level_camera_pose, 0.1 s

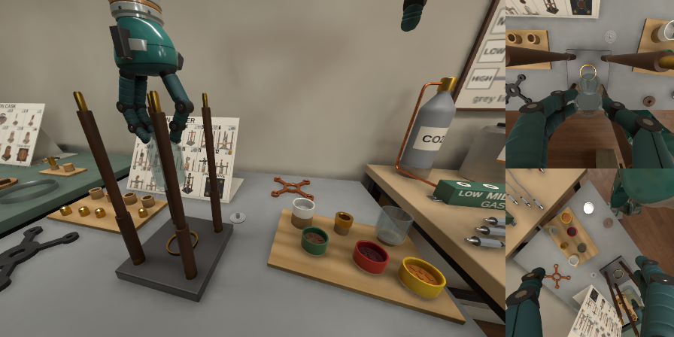R 137 -91 212, 0 100 0, -76 1 -65, 126, tips 0 -75 146, 12 74 147, -12 74 147. L -153 56 286, 0 100 -1, 97 0 -26, 32, tips 0 24 145, 12 -25 147, -12 -25 147. Base. Head -41 23. Camera 1073, 0 39 92, 100 0 0
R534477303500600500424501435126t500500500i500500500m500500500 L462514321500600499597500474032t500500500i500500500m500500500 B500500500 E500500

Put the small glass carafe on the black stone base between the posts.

L462529322500600499597500477017t500489497i500509498m500509498
